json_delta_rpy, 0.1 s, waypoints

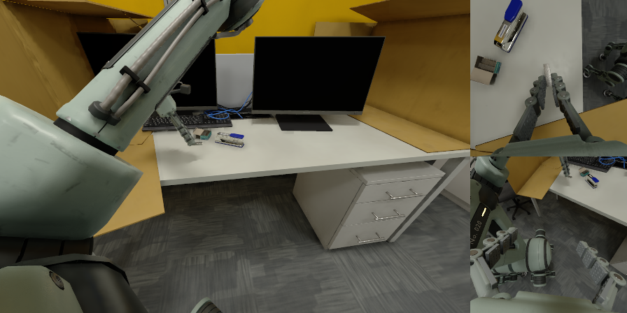R 343 -87 1017, -8 77 -63, 93 -17 -32, 116. L 464 493 827, 29 -28 -91, -57 -82 7, 12. Camera 139 53 1108, 66 50 -56, 60 -80 0

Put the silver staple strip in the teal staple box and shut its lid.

{"right": {"position": {"x": 0.0, "y": -0.1, "z": 0.0}}, "left": {"position": {"x": 39.1, "y": 19.8, "z": -0.7}, "rotation": {"roll": 2.6, "pitch": 3.3, "yaw": 20.2}, "grip": 0.06}}
